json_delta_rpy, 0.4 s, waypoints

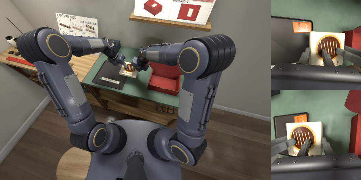R 535 41 122, 31 27 -91, -11 -94 -32, 38. L 556 144 123, 18 -36 -91, -27 -91 31, 38. Base. Head 5 60. Camera 40 7 671, 50 4 -87, 9 -100 0

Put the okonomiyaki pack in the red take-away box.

{"right": {"position": {"x": -19.7, "y": -92.1, "z": 1.9}, "rotation": {"roll": 0.9, "pitch": 0.1, "yaw": 0.0}, "grip": 0.33}, "left": {"position": {"x": -21.1, "y": -102.9, "z": 0.4}, "rotation": {"roll": -1.0, "pitch": 0.0, "yaw": -1.0}, "grip": 0.33}, "base": {"forward": 0.1, "left": 0.0, "turn_left": 0.0}}
